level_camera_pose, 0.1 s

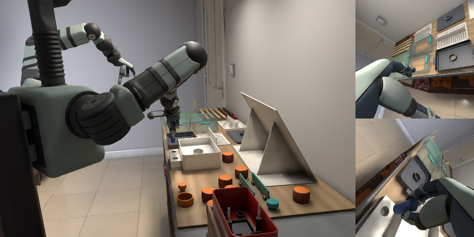R -37 337 1108, 9 100 4, 0 -4 100, 12, tips 13 27 104, 20 54 105, 5 50 104, -8 36 47. L -237 112 1251, 0 100 0, -68 0 -73, 81, tips 13 11 103, 20 -89 104, 6 -89 105, -8 -33 56. Base. Camera 462, -1 23 97, 100 6 0
R491584527509600504500496600012t500500500i500500500m500500500r500500500 L441528563500600500432500427081t500500500i500500500m500500500r500500500 B500500500

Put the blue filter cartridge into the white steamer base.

R491591528509599504500496600000t502511497i498491497m500498499r500499501
